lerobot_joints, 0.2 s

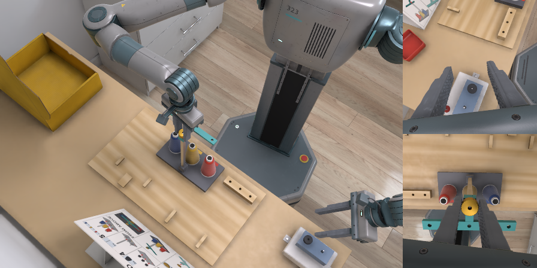R joints 72 48 -74 129 -99 99 96, 477 -213 299, 2 0 -100, -30 -96 -1, 28. L joints 74 73 -92 119 -86 45 -30, 520 276 260, 20 -54 -82, -94 -35 0, 58. Torso joints 884. Camera 969 92 1403, -42 -20 -89, -48 88 2
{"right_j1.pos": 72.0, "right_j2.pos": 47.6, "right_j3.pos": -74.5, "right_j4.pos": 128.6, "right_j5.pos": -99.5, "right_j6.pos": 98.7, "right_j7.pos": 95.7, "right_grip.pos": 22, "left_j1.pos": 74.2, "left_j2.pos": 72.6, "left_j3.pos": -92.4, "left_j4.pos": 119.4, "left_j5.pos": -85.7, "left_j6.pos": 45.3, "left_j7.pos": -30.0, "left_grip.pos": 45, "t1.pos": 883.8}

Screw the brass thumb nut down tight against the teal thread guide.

{"right_j1.pos": 70.6, "right_j2.pos": 47.1, "right_j3.pos": -72.6, "right_j4.pos": 128.2, "right_j5.pos": -99.7, "right_j6.pos": 100.1, "right_j7.pos": 127.9, "right_grip.pos": 0, "left_j1.pos": 74.2, "left_j2.pos": 72.5, "left_j3.pos": -92.4, "left_j4.pos": 119.3, "left_j5.pos": -85.7, "left_j6.pos": 45.2, "left_j7.pos": -30.0, "left_grip.pos": 45, "t1.pos": 884.6}
